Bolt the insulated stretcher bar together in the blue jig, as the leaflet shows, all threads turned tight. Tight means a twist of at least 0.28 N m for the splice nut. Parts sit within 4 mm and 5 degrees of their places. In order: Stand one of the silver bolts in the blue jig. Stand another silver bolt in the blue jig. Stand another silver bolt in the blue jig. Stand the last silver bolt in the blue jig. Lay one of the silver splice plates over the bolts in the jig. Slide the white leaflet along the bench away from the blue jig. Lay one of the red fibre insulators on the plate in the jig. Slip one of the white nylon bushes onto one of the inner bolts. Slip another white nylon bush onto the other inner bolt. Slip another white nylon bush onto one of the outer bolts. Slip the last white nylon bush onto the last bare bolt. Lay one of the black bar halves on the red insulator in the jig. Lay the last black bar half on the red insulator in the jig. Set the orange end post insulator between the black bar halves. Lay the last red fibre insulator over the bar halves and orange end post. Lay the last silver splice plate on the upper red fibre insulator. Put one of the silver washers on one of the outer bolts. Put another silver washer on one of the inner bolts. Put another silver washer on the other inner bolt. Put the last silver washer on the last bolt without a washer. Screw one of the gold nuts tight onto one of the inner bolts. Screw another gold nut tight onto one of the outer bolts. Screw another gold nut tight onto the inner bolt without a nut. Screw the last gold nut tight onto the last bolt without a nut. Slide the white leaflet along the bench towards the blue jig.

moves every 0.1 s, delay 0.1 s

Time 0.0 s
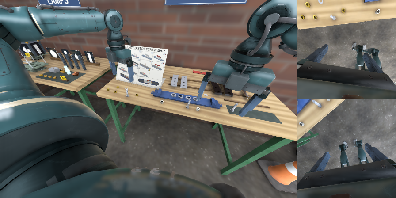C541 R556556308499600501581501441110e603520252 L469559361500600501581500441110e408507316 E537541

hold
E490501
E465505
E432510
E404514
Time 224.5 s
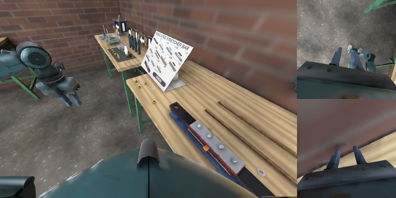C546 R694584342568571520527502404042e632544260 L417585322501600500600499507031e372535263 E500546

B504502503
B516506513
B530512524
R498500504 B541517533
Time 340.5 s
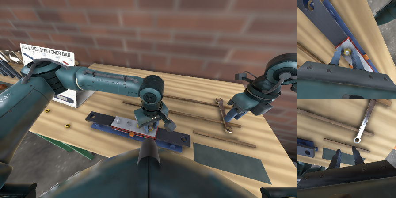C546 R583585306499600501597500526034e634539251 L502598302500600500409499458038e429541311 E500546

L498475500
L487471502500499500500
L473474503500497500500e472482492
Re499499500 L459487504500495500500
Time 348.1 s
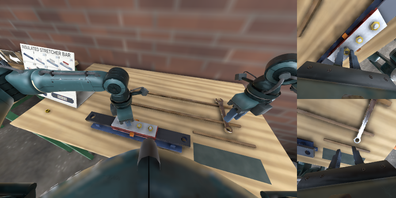C546 R583585306499600501597500526034e634540251 L478597308500600500531500405018e404541302 E500546

hold
L500501500500522500500
L500501500500545500500
L500501500500553500500
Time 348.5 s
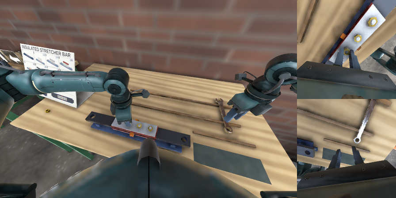C546 R583585306499600501597500526034e634540251 L478597308500600500489500401018e404541301 E500546

L500501500500553500500e500497500
L500501500500553500500
L500501500500554500500
L500501500500554500500
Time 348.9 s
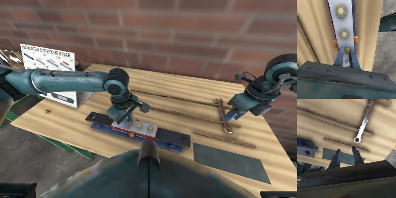C546 R583586306499600501597500526034e634540251 L478597308500600500428500431018e404540301 E500546

L500501500500553500500
L500501500500553500500e500497500
L500501500500553500500
L500501500500553500500
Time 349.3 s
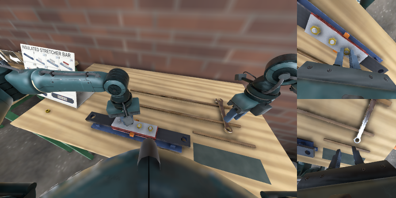C546 R583586306499600501597500526034e634540251 L478598308500600500401500513018e404540301 E500546

L500501500500553500500
L500501500500553500500
L500501500500553500500e499497500
L500501500500553500500
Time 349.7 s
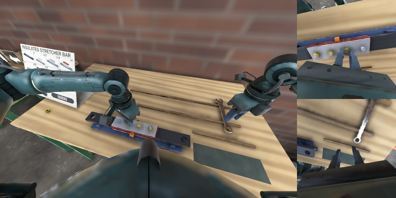C546 R583586306499600501597500526034e634540251 L478598308501600500440500580018e404539301 E500546

L500501500500549501510
L499501500500531501500
hold
L500500500
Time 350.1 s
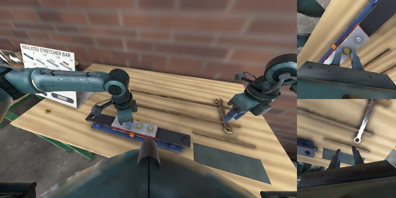C546 R583586306499600501597500526034e634540251 L478598308500600500474500597028e404539302 E500546

L501500500500496499500
L500500500500478499500
L500500500500458500500
L500500500500448500500e502497501
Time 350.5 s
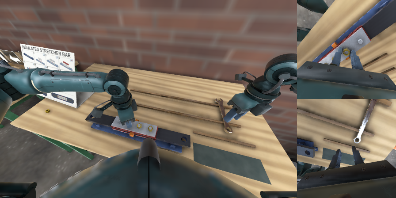C546 R583586306499600501597500526034e634540251 L478598308500600500436500577028e404540301 E500546

L500500500500446500500
L500500500500447500500
L500500500500446500500
L500500500500447500500
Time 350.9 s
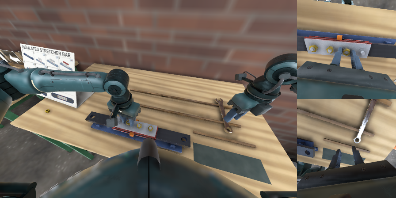C546 R583585306499600501597500526034e634540251 L478598308500600500400500508028e404540301 E500546

L500500500500446500500
L500500500500446500500e499499500
L500500500500447500500
L500500500500447500500
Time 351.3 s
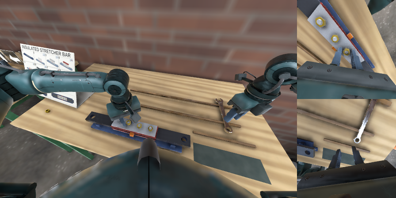C546 R583586306499600501597500526034e634540251 L478598308500600500419500441028e404540301 E500546

L500500500500447500500
L500500500500446500500
L500500500500446500500e500500500
L500500500500445500500
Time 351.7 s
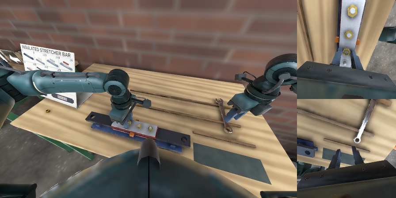C546 R583586306499600501597500526034e634540251 L478598308500600500496500400028e404542301 E500546

L500500500500446500500
L500500500500446500500e500501500
L500500500500447500500
L500500500500446500500e499500500
